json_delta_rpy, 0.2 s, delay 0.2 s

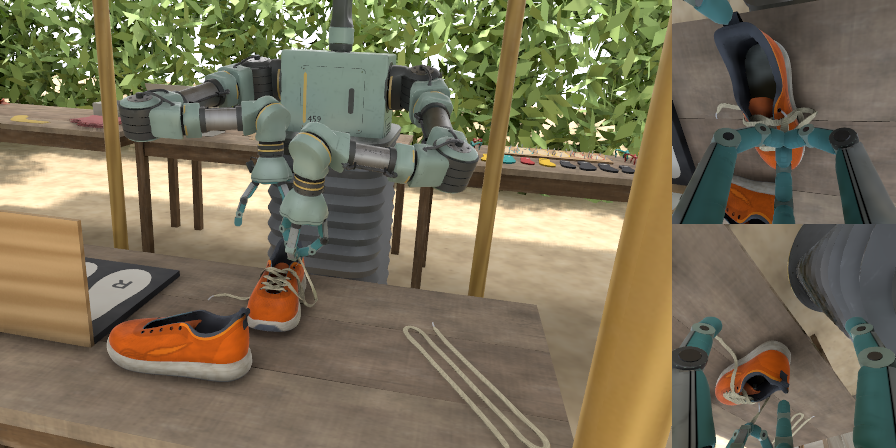R 307 -82 129, 6 7 -100, -40 92 4, 142, tips 0 -82 146, 71 41 147, -71 41 147. L 473 25 113, -12 -16 -98, -46 89 -8, 0, tips 0 7 133, 6 -3 134, -7 -5 133. Base. Camera 1478 313 535, -93 -19 -32, -22 97 5

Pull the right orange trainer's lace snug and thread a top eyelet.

{"left": {"position": {"x": -0.1, "y": -2.0, "z": -2.2}}}
